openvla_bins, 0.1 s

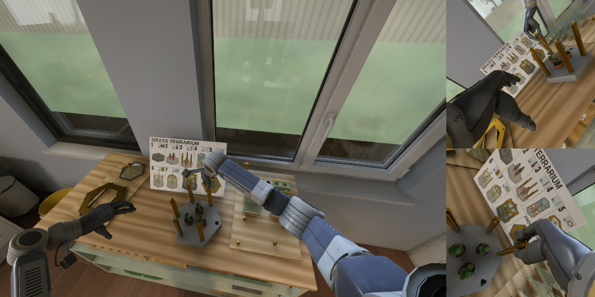R -69 167 757, 5 84 54, -35 -49 80, 5, tips 15 35 124, 24 54 125, 6 56 125, -10 43 56, -22 42 51. L -390 282 633, 19 53 83, -54 76 -36, 96, tips 15 12 123, 21 -106 124, 4 -106 125, -13 -107 122, -28 -104 102. Base. Camera 802, 0 -76 -66

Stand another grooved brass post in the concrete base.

128 128 128 128 128 128 0 128 128 128 128 128 128 128 128 128 128 128 128 128 128 128 128 128 128 128 128 128 255 128 128 128 128 128 128 128 128 128 128 128 128 128 128 128 128 128 128
